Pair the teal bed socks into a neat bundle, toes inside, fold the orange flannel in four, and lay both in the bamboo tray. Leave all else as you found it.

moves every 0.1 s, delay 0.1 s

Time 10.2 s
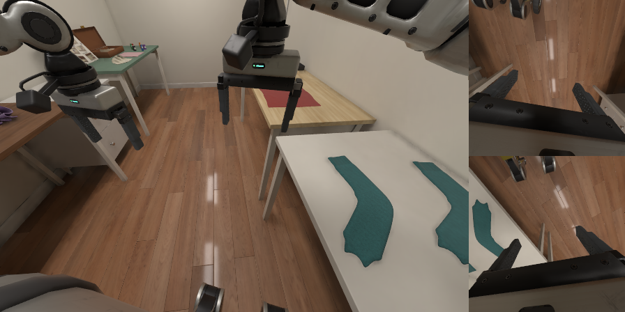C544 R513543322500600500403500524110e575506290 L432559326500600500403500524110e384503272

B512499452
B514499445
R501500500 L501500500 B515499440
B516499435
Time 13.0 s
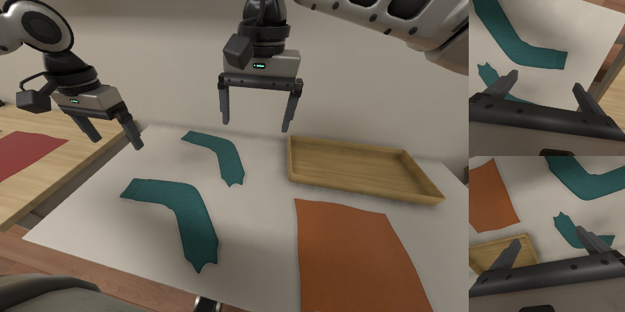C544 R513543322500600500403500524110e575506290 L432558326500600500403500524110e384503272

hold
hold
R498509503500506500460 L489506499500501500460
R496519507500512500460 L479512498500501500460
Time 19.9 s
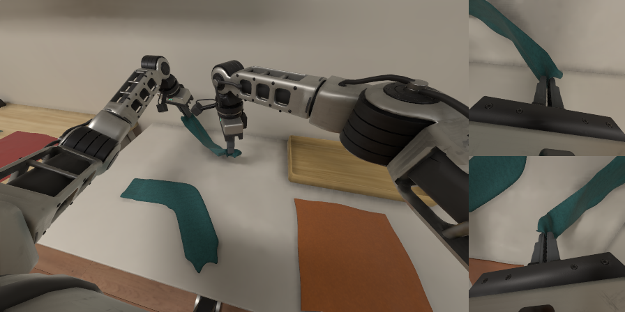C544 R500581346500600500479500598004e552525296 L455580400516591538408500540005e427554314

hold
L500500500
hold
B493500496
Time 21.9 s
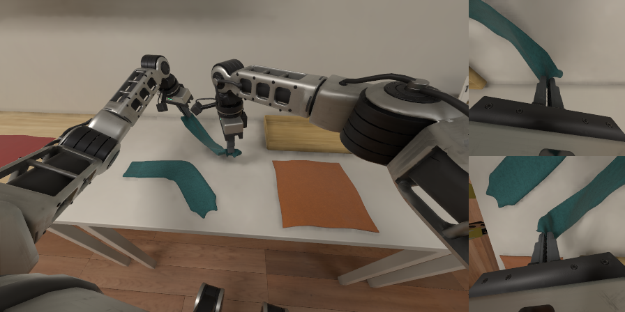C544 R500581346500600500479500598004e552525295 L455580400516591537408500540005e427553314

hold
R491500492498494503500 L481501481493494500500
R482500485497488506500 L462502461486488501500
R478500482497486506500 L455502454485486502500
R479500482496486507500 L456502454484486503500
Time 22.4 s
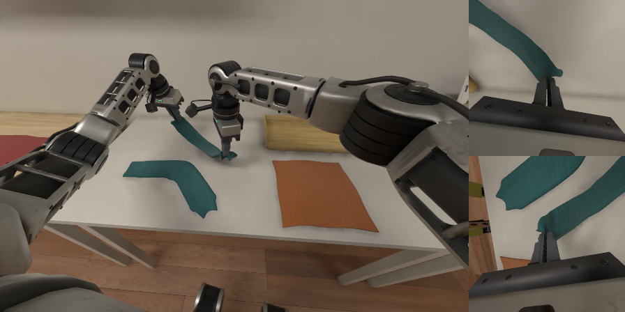C544 R494581341494600496465501594004e552526295 L442581388510596525404503526005e418556310

R479500483496486508500 L456502454483485503500e470499482
R480500484497486508500 L456502454484485504500e464489481
R481501483498487506500 L460503458487487504500e462484478
R483504483499491505500 L466505464490490503500e465483477
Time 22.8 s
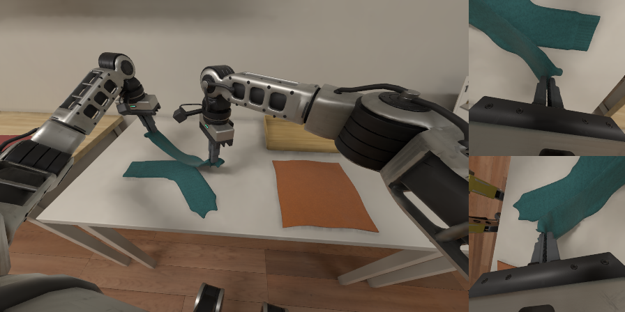C544 R485582333485598490447501585004e551529295 L424582369502600505400501505005e403552301

R487515483499496503500 L477516472494495502500e472490477
R492526484 L486527479e479498479
R494533484 L490534484
R494534483500500500500 L490534486
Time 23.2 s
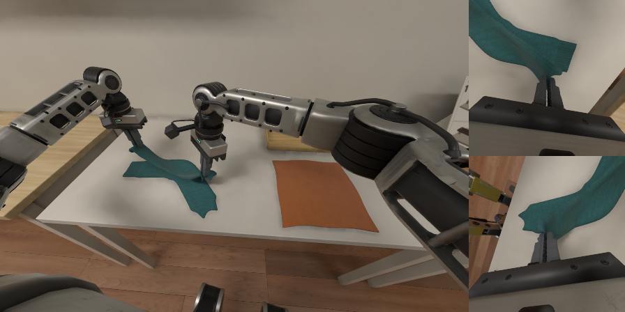C544 R481589327483598488444500583004e552532295 L417590359500600500400500500004e395550294

R495530483 L490530487
R495526483 L489525486
R496523483 L489522486
R496519484 L489519488
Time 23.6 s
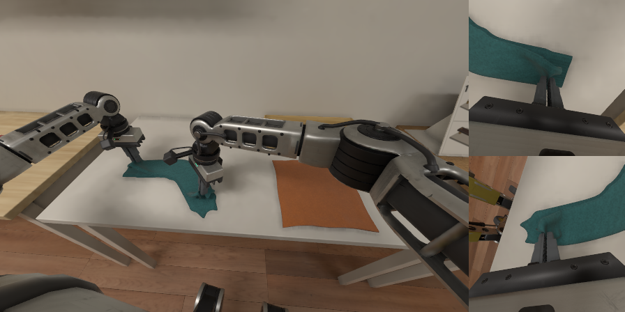C544 R478603318483598488444500583004e553540295 L412604353500600500400500500004e388551284

R498512490 L492512493
R500506496500500500524 L496506498499500500523
R501502499
L500501500
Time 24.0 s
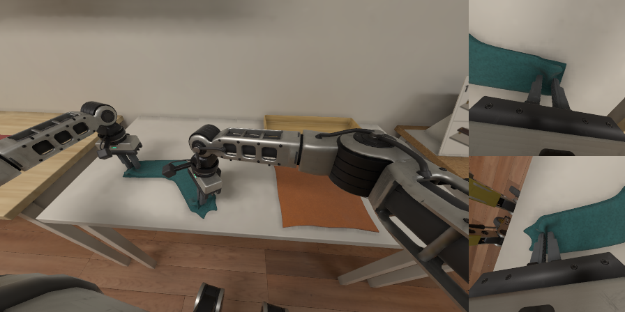C544 R478607315483598488444500583021e553542294 L410607351500600500400500500027e387550283

R500500500
hold
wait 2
R505486495 L493486501
R509471491 L487471502
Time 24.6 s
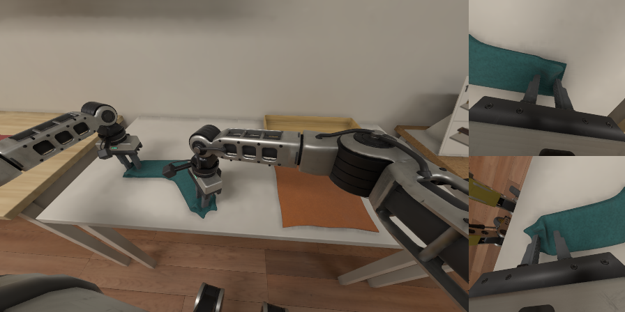C544 R478606315483598488443500582028e553542294 L409607351500600499400500500027e387551283

R508457492 L489457502
R505452495 L494453500500500500526
R506464496 L500463498500501500500
R510480494499502499500 L509479495500503500500
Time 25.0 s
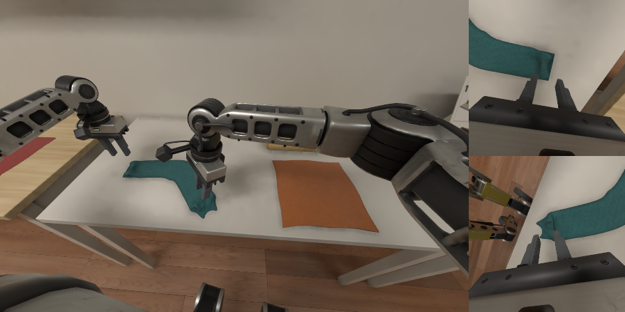C544 R481588312483598489444499583028e559533296 L405589351500600500400500500050e386545283

R518490494499506498500 L523489489501508501500
R527494493500509497500 L535492482501513501500
R535496492501511496500 L546495475501517501500
R540497491500513495500 L554496472502519501500
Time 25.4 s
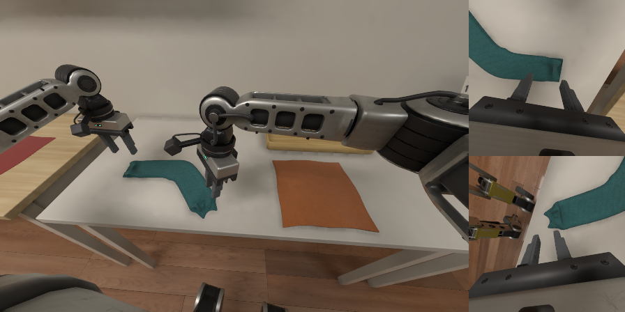C544 R491584309485598490452501588028e567529295 L417584345499600501401499515054e385544282

R543497491500515494500 L559497469502521502500
R544497491501515494500 L561498468501521502500e513510517
R543497490501514495500 L558499470501521502500e515503522
R540497491501513496500 L555500472501520502500e518500526
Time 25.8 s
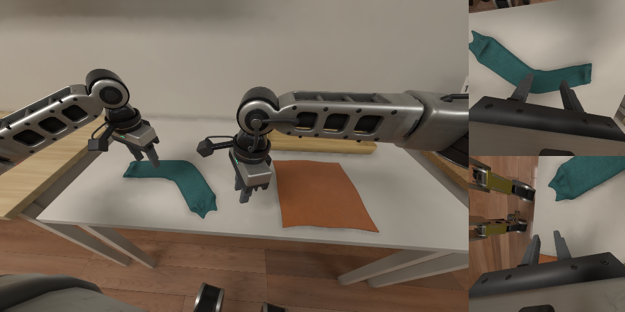C544 R512582304492600495475503597028e586525290 L445582330496600506412494548054e390547288

R538497491501513496500 L552504473500518502500e523500529
R537496491501512496500 L550508474500517502500e526498530
R536495492501512496500 L549512475501518502500e529495531
R536496492501512496500 L548515475501517502500e534493532
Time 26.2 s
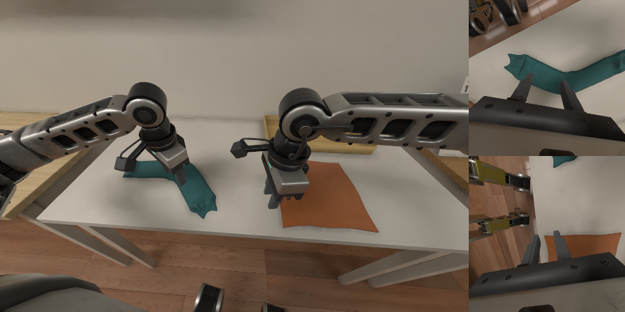C544 R526581301496600498492502600028e596523284 L464585320494600508426490567054e398547298

R532497492501511497500 L543516478500515502500e534497528
R526497494501509498500 L535514482500513501500e533497522
R515498496501505498500 L520509489500508501500e520498513
R506499499 L508503496
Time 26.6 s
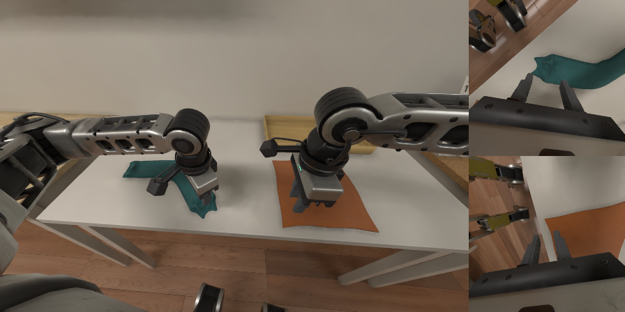C544 R539579298499600500508500600028e608520275 L482591311493599510444487582054e414544311

hold
hold
hold
hold
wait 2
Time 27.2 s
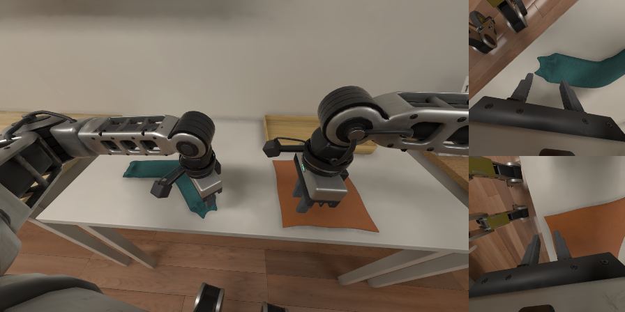C544 R539579298500600500508500600028e608520275 L482591311493599510444488582054e415545311

hold
L498518501
L496535502
L497536501
L498529501
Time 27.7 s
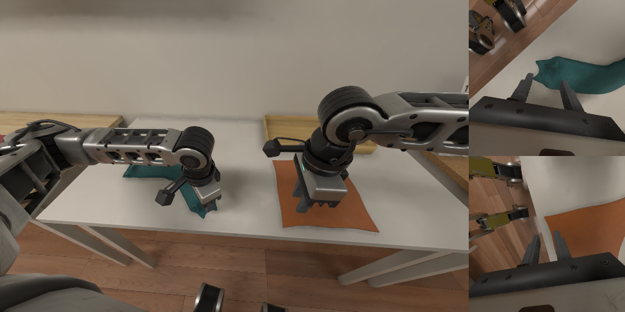C544 R539579298500600500507500600028e608520275 L481602311493599510444488582054e413550309

L499522500
L499516501500500500494
L499509503
L497503505500500500483
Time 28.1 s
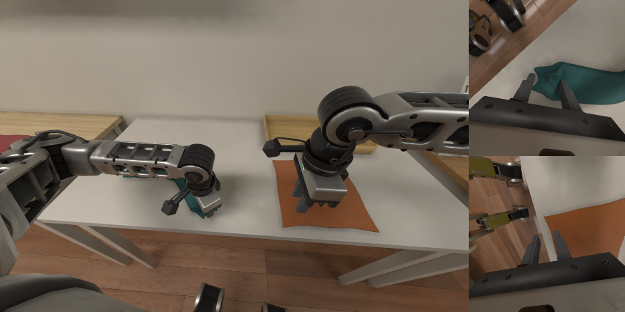C544 R539579298500600500507500600028e608520275 L481609312493599510444488582047e413552308

L495503508501499500500
L493502509502499501490
L493502510503499503490
L494502508504500503490
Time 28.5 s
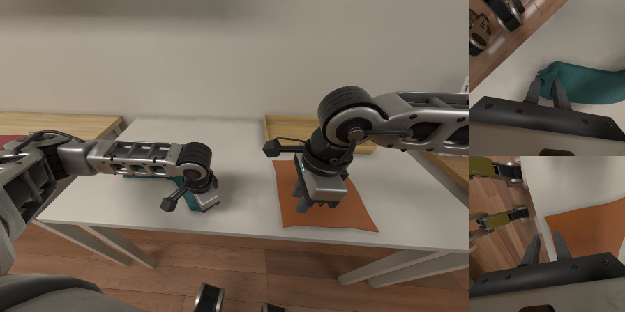C544 R539579298500600500507500600028e608520275 L479610314492599511443486581023e411552307

L496503506503500502490
L497501504501500501493
L494492508499500500493
L492481510497500498500
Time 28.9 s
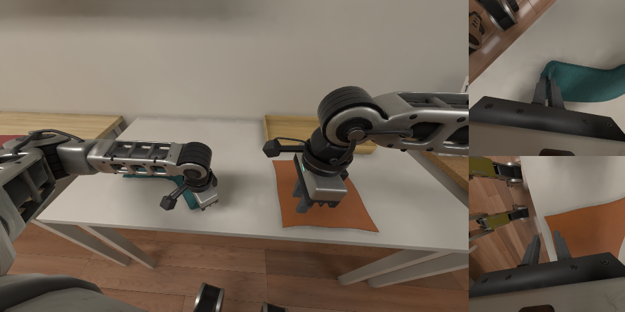C544 R539579298500600500507500600028e608520275 L477608317491599513444484581006e410551307

L492475512496500497500
L493476511495500497500
L495485507497500498500
hold
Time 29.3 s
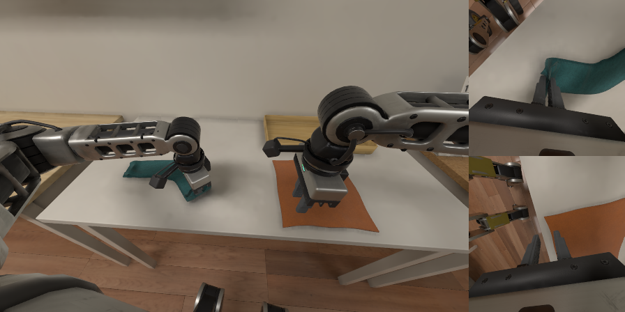C544 R539579298500600500507500600028e608520275 L474600321495600507443491582006e406546306

L500499500
hold
hold
L495493508494500496500
L489488516488500492500
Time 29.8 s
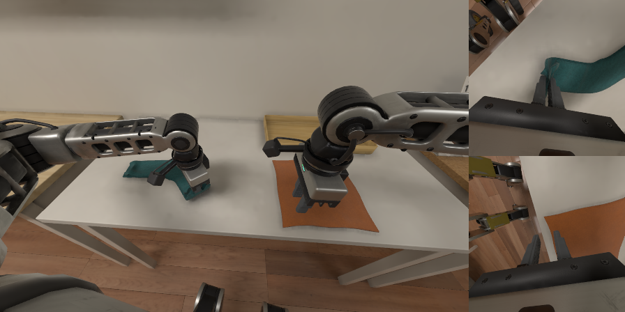C544 R539579298500600500507500600028e608520275 L474599321495600506444492582006e406545305

L487489519487499490500
L487493518487499491500
L488498517487500491500
L489503516488500491500
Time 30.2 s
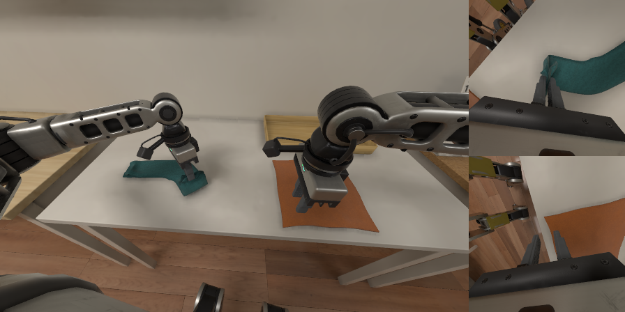C544 R539579298500600500507500600028e608520275 L468594330509599486443517581006e401543302

L489509515489500491500e501502500
L489513515489500492500e504505502
L490519514488500492500e508508505
L491522513489500493500
